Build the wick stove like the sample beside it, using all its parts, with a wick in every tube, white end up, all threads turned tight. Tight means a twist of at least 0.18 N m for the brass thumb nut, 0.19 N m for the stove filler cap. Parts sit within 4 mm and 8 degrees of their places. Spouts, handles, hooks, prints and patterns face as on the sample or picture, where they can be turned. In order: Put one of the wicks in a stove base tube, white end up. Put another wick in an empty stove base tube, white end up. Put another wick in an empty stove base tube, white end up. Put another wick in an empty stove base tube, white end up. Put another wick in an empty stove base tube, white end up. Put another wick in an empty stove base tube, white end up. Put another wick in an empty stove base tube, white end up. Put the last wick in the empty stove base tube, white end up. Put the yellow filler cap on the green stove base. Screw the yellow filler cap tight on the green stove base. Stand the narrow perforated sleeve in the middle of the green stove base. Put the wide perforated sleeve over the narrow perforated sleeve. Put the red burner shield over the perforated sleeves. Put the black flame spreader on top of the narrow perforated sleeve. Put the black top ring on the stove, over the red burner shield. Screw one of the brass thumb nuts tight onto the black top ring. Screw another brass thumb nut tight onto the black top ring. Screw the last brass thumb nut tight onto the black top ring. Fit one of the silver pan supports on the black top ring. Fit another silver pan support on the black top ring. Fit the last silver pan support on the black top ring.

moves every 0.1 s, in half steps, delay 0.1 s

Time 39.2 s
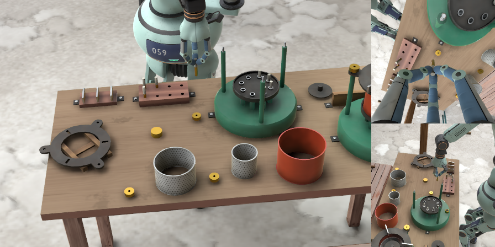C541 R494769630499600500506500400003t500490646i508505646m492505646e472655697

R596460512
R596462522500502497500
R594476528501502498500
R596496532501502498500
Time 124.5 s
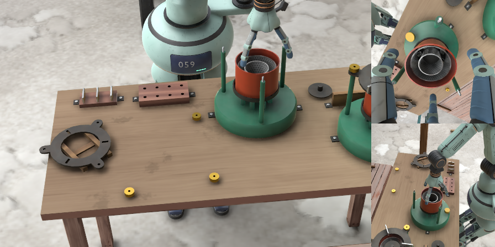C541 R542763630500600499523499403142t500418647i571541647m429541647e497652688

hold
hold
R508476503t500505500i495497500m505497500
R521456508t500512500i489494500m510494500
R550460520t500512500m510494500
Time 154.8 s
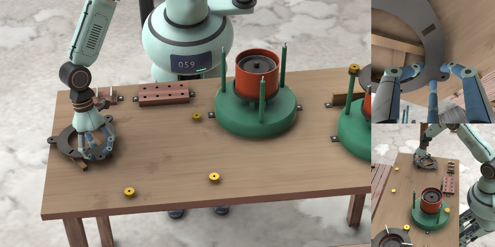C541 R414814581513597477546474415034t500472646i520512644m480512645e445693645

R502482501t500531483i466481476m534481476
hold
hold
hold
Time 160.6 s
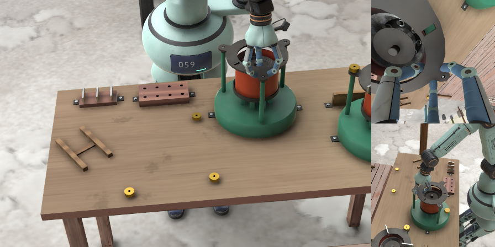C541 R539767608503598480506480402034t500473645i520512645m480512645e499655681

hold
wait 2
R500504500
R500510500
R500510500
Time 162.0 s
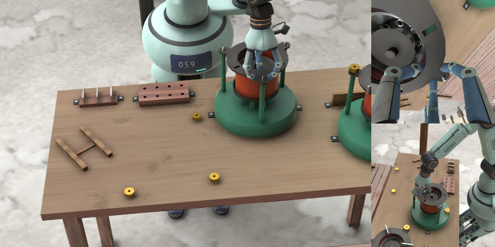C541 R539770608503598479506479402034t500473645i521513645m480513645e500656680

R499492502t500497500i503502500m497502500
R500476500t500491500i509506500m490506500
R497460500502498501500t500490501i511506501m487506501
R486448505502488504500i508504501m491504501
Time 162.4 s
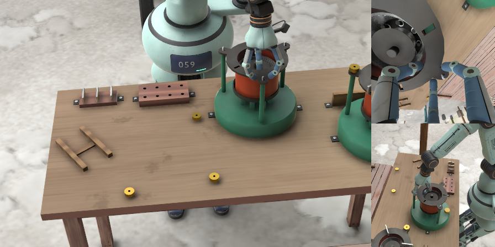C541 R539767608503598480506480402045t500467646i525515645m475515645e499655681

R477448508504480505500t500499501
R482468507503486502500t500501500
R494490501
hold
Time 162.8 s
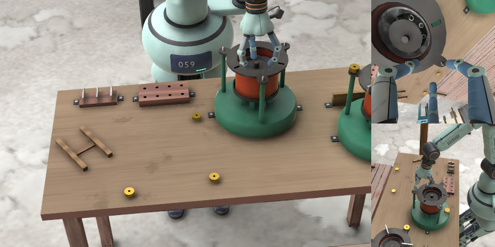C541 R535758610503598482516481403061t500461647i533519646m467519646e495653686

hold
R487480500500488503500t500506500i495497500m505497500
R471464498501476506500t500503500i497498500m503498500
R448478496504468505500t500514496i483490495m517490495
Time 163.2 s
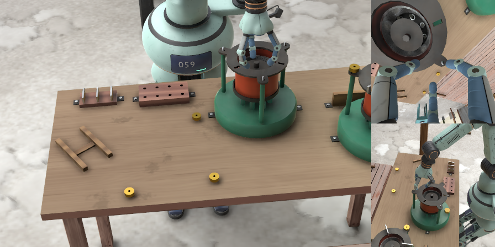C541 R534756609503598482520482404059t500462647i532519646m468519646e495652687

R431504495505466506500t500505500i496498500m504498500
R427522497504466508500t500503501i498499501m502499501
R430530500502464507500t500498501i501501501m499501501
R431532508504464505500t500513495i484490493m516491493
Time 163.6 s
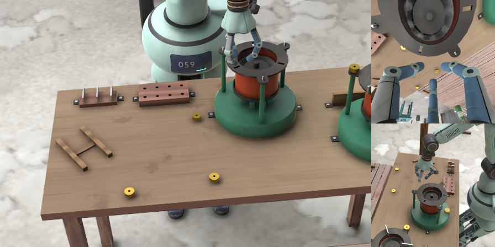C541 R521755609502599485544486411041t500471646i524514646m476514646e491651689

R430534517505464506500t500501500i500500501m500500501
R434534525505464506500t500509498i491495497m509494497
R439534531504464505500t500495503i508505504m493504504
R446540535504464505500
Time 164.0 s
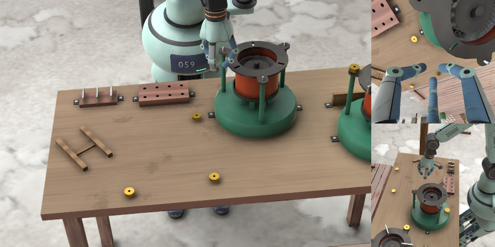C541 R505763612502599489567490426028t500476645i518510644m482511644e489651690

R452548534504464505500
R461560528505462504500
R473566520505464504500
R479574514505464504500
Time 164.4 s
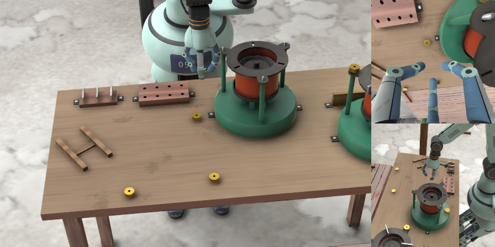C541 R495773619502600492585494447038t500473647i524514647m477513647e488651688

R484576511505464504500
R488578509505464504500
R492578507503464502500
R495578504503464502500
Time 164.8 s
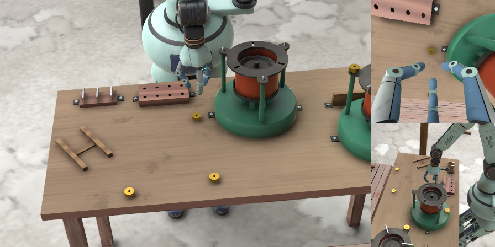C541 R491790622501600496596498472039t500473647i524514647m477513647e488656675

R496576502503464502500
R499570502503468502500
R500560500504472501500
R500534500503484500500
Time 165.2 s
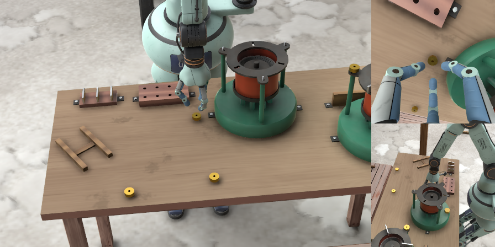C541 R490807623500600499600500499039t500472647i524514647m477513647e489665661

hold
hold
hold
hold
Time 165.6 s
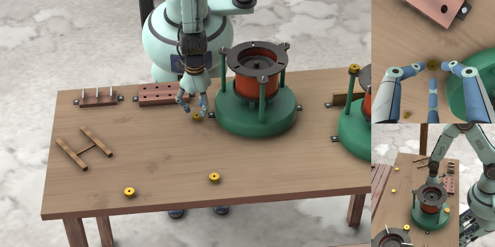C541 R490811623500600501600500506039t500473647i524514647m477513647e489668657

hold
R498516499t500497500i502501500m497502500
R498530499
R498534499
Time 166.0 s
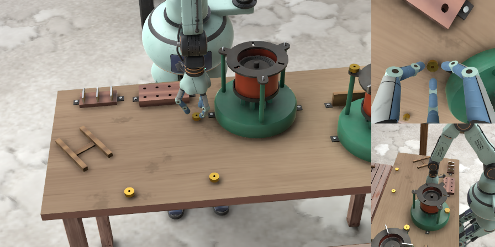C541 R490813623500600501600500506042t500471647i525514647m475514647e489669655

R498532499
R500520500
hold
hold
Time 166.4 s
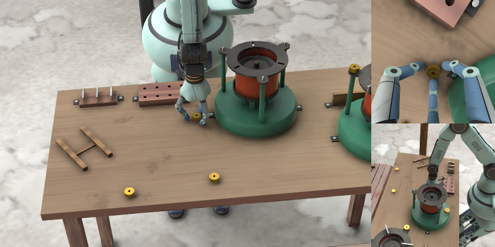C541 R490819623500600501600500506044t500470647i526515647m474515647e489673650

hold
Rt500506500i495497500m505497500
hold
Rt500506500i495497500m505497500
Rt500506500i495497500m505497500
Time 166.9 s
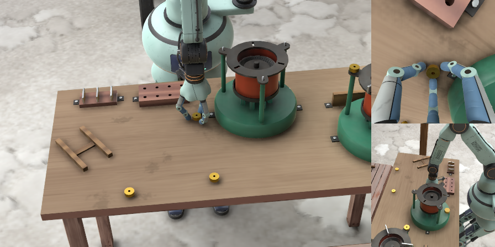C541 R490819623500600501600500506035t500475647i522513647m478513647e489673650

Rt500505500i495497500m505497500
Rt500506500i495497500m505497500
Rt500506500i494497500m505497500
Rt500504498i495497497m505497497
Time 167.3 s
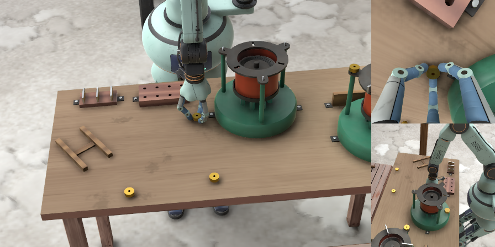C541 R490819623500600501600500506025t500480647i518510648m482510648e489673650

Rt500509495i487492493m513492493
Rt500515492i480488488m520488488
R500490500498496499500t500516491i479488487m521488487
R500470500498488499500t500511495i486492492m515492492
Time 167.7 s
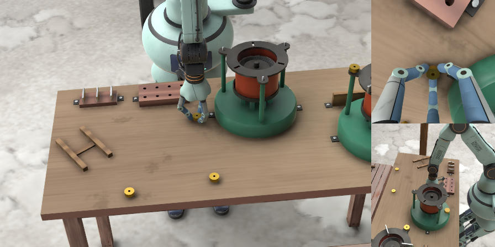C541 R490819623500600500600500506022t500482646i516509647m483510647e489673650

R499454502500480500500
R500448503500472500500
R502446501500466500500i485492492m517491491
R502446501500466500500t500513494i483490491m518490490
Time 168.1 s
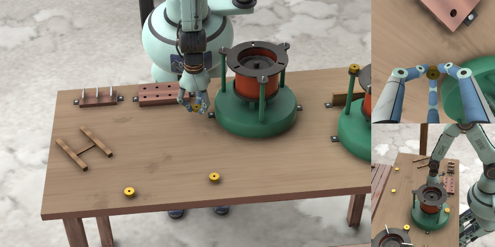C541 R490809623501600500597500523022t500482646i516509646m483510647e488667658

R503448502502466501500t500515493i481489489m520489488
R503448502502464501500i480489488m521488487
R505446504500464500500
R506446505500464500500
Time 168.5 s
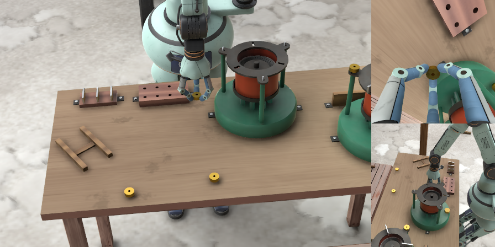C541 R490797624500600500587500548021t500482646i516509646m483510646e488660668

R508448506500464500500
R508450506500466500500
R510448507500464500500
R511448508500464500500
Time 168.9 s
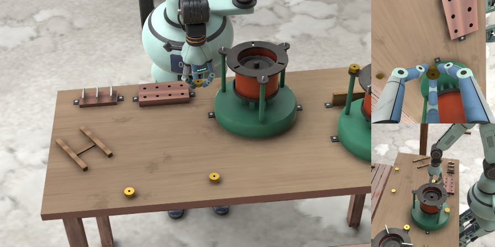C541 R492785625500600500571500570021t500482646i516509646m483509646e488655678

R513450510500466500500
R514452511501466498500
R515454514503466500500
R518454516500464500500
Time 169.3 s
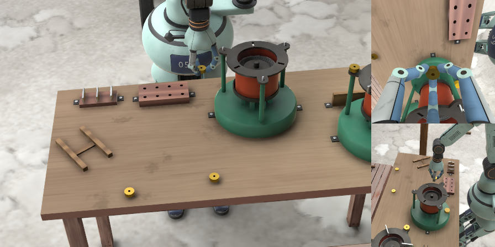C541 R495774627500600500550500587021t500482646i516509646m483509646e488651689

R521454518500464500500
R524458521500464500500
R527462520500466500500
R530464523501466498500
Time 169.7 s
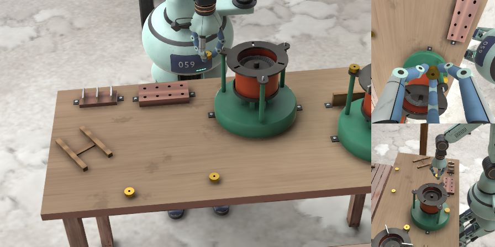C541 R500765632500600499524501597021t500482646i516509646m483509646e487649699

R531466526503466500500
R531466526502464501500
R532470527500464500500
R534474528501466498500
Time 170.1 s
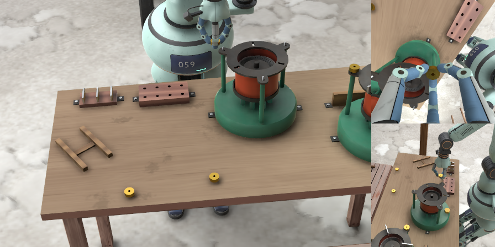C541 R507757637499600500497500600021t500482646i516509646m483509646e485648707

R531490526501470498500
R521516516501476498500i480490489
R511524506501486498500
R504514501500494500500
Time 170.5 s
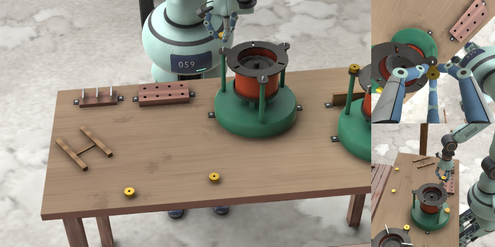C541 R513757642500600500477500597021t500482646i516509646m483509646e483648710

Rt500513494i483492491m518490490
Rt500511495i486494493m515492492
hold
R498506499
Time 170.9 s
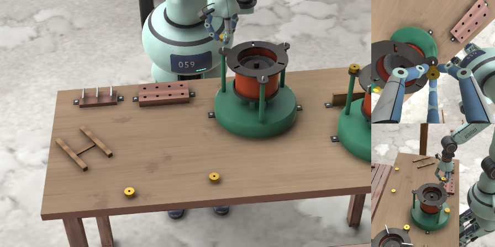C541 R513758642500600500475500597022t500482646i516510646m482510646e483648709

R495516496i486493493
R496522495
R500522497
R500518500
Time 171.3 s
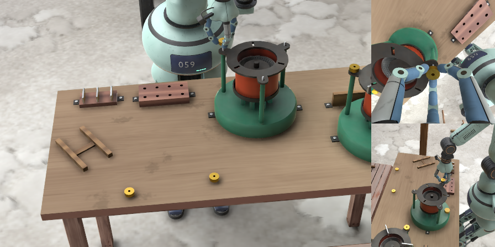C541 R512762641500600500476500597022t500482646i516510646m482510647e484648707

R500514500
R500512500
R500510500
R500506500
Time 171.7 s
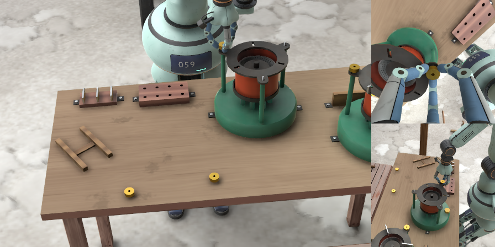C541 R512765641500600500476500597022t500482646i516510646m482510647e485648704

hold
Rt499512494i484492491m518491490
R500502500t499514493i482490490m520490489
Rt499512495i484492492m518491491
R500502500500524500500t499514494i482490490m521489489
R502502501500566500500t499517492i478488487m524487486
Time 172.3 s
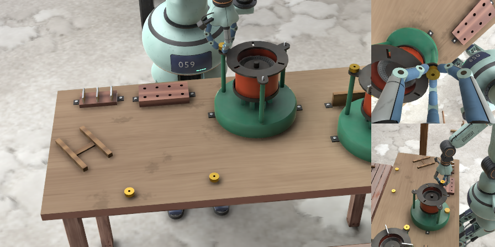C541 R512765641500600500478500598022t500482646i516510646m483510646e486648704

R500502503500594500500t499519490i475487484m526485483
R499502502500604500500t499520489i474487483m527485482
R502502501500606500500
R502502501500606500500
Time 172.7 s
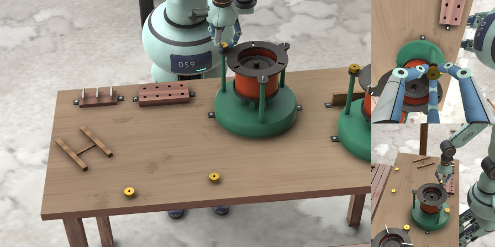C541 R512765641500600500545500589021t500482646i516509646m483510646e485648704

R502502501500606500500
R502500501499606502500
R502500501499604502500
R502502501500606500500
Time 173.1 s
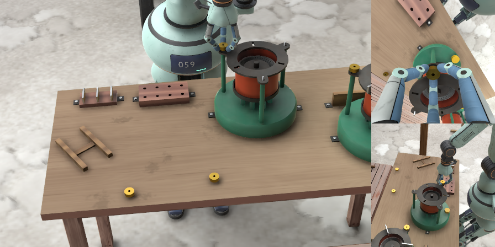C541 R512765641500600500595500530021t500482646i516508646m484510646e485648704

R502500501500606500500i473489484m526484483
R503500500500606500500
R503502500500604500500
R501500498498606499500
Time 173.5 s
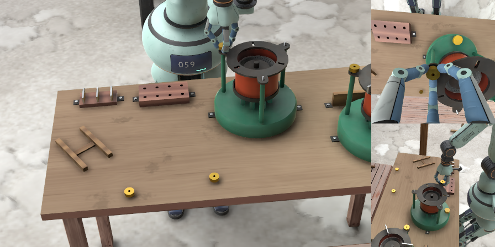C541 R513765642500600500588500452021t500482646i515509646m483510646e485648704

R501500498498604499500
R501500498500606500500
R501500498500604500500
R501500498500604500500
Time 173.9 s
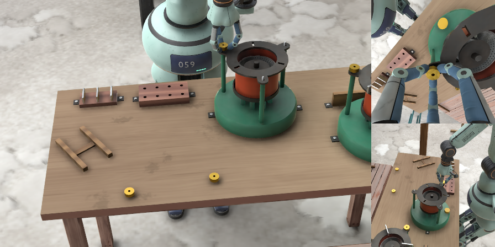C541 R513765641500600500528500404021t500482646i515509646m483510646e485648704

R501500498500604500500
R500500497500604500500
R500500497500602500500
R498500499500604500500
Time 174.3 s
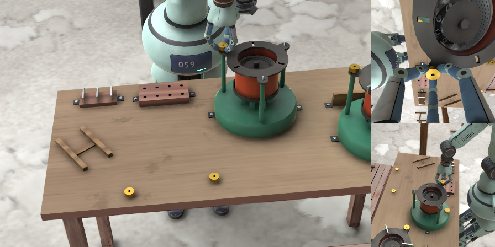C541 R513765641500600500452500413021t500482646i515509646m483510646e486648704

R498500499500606500500
R498500499499604502500
R498500499499604502500
R500500500498604499500
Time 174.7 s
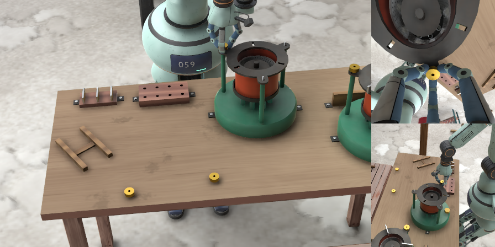C541 R513765641500600500403500474021t500482646i515510646m483510646e486648703

R499500502498604499500
R499500502500604500500
R499500502500604500500
R499500502500604500500
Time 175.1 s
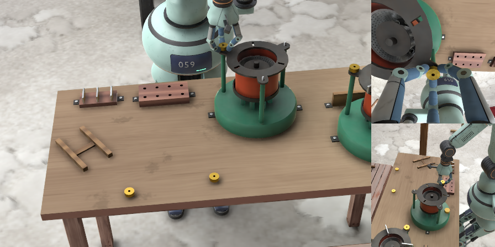C541 R513765641500600500414500551021t500482646i515510646m483510646e486648704

R499500502500580500500
R500500500500538500500t499519490i475487484m527485482
Rt499517492i478489487m525487485
Rt499513494i482492490m520489488
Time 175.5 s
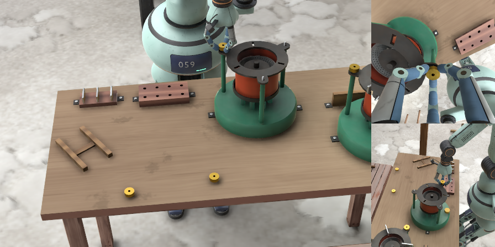C541 R512765641501600500446500584021t500482646i515509646m483510646e486648704

Rt499513494m521488488
Rt499507497i490496496m511494495
Rt500501500i499500500m501500500
R502500501500496500500t500498500i501501500m498501500
R500502503500492500500t500496500i503502500m497502500
R500502503500468500500t500492499i507503499m494503499
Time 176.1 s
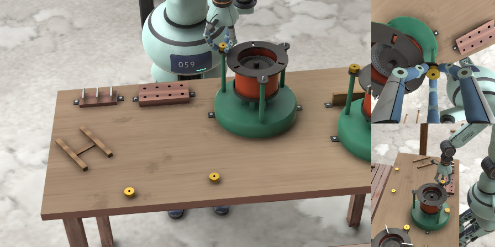C541 R513765641501600500444500583026t500480646i518511647m481511647e486648704

R502500501500430500500t500492500i507504500m495503500
R502500501500404500500t500495500i505502500
R500500500500398500500i502501500
R500500500500396500500
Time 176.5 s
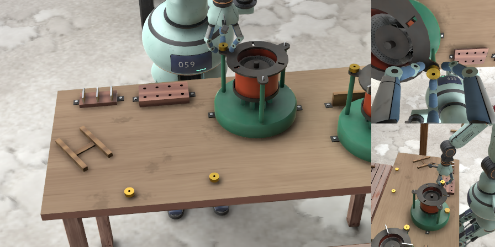C541 R513766641500600500409500541040t500472646i524514647m476514647e486648704

R500500500500398500500
R500500500500396500500
R500500500500396500500
R500500500500396500500
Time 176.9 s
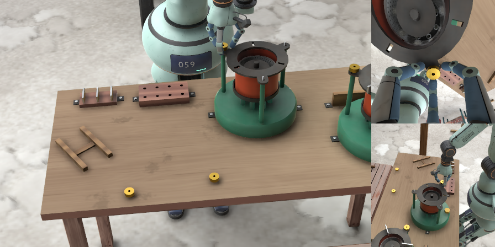C541 R513766641500600500407500464040t500472646i524514646m476514647e485648704

R500500500502396501500
R500500500502398501500
R501500498501396498500
R500500500501396498500
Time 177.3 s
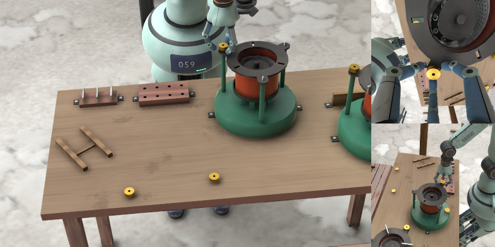C541 R513766641500600500459500409040t500472646i524514646m476514647e486648704

R498500499500396500500
R500500500500396500500
R500500500500396500500
R500500500500396500500
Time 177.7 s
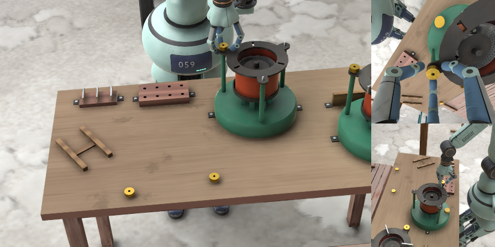C541 R513766641500600500536500407040t500472646i524514646m476514647e486648704

R500500500500398500500
R500500500502396501500
R500500500502398501500
R500500500500396500500
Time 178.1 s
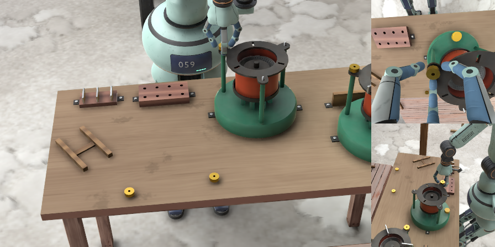C541 R513766641500600500592500460040t500472646i524514646m476514647e486648704

R500500500500398500500
R500500500500396500500
R500500500500398500500
R500500500500396500500
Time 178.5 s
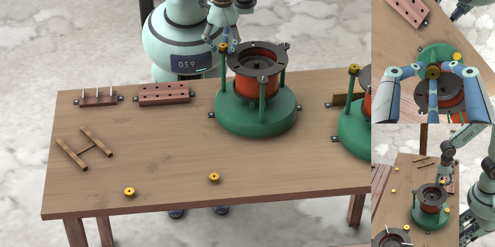C541 R513766641500600500593500536040t500472646i524514646m476514647e486648704

R500500500500396500500
R500500500500394500500
R500500500502396501500
R500500500502396501500
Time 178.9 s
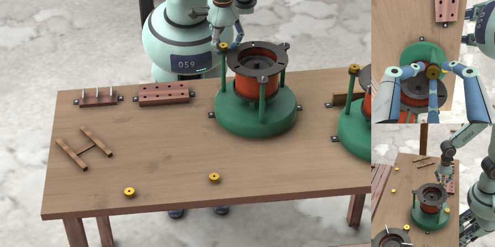C541 R513766641500600500539500592040t500472646i524514646m476514647e486648704

R500500500501398498500
R500500500501420498500
R500500500500464500500
hold
